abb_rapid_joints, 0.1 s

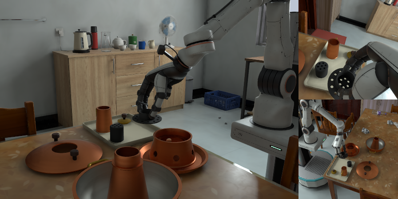R joints 1 5 117 -67 66 114, 582 -151 871, 33 -5 -94, -14 -99 0, 49, tips 21 31 176, 34 100 178, 9 101 178, -14 60 80, -31 59 72. Torso joints 357. Base. Camera 1149 654 1181, -56 -79 -26, -82 58 1
MoveAbsJ [0.5,4.8,117.4,-67.4,65.9,114.1], vmax, fine, tool0;
g_MoveTo 48.5;
Set_thumb [21.1,30.9,176.4];
Set_index [33.6,100.0,177.8];
Set_middle [9.2,101.4,177.6];
Set_ring [-14.1,60.1,79.6];
Set_little [-31.1,59.1,72.4];
Set_torso [357.4];
Set_base [0.0,0.0,0.0];

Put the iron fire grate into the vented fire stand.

MoveAbsJ [-5.2,4.7,114.7,-67.0,72.5,112.9], vmax, fine, tool0;
g_MoveTo 34.1;
Set_thumb [23.4,60.0,168.7];
Set_index [31.6,84.5,174.0];
Set_middle [8.3,86.8,172.8];
Set_ring [-14.5,59.7,79.7];
Set_little [-30.2,58.5,72.2];
Set_base [0.1,-0.1,0.0];
